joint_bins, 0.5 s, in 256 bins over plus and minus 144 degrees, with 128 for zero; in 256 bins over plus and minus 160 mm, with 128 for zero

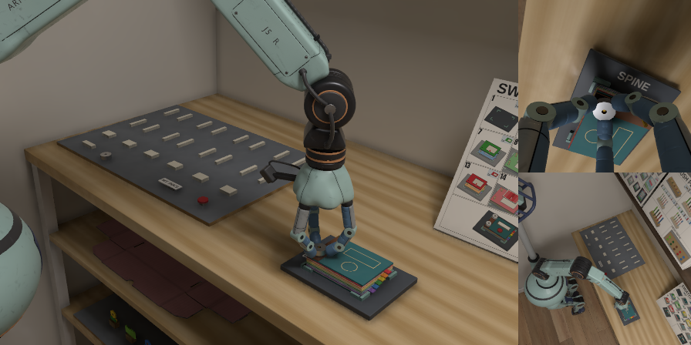R joints 44 42 90 8 41 -45, 378 -394 54, 0 -1 -100, 100 -9 0, 19, tips 0 -18 146, 15 8 146, -15 9 146. Torso joints 272. Base. Camera -264 -878 580, 64 62 -44, 70 -71 2

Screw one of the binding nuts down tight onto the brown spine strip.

128 128 128 128 128 184 6 128 128 128 128 128 128 128 128 128 128 128 128 128
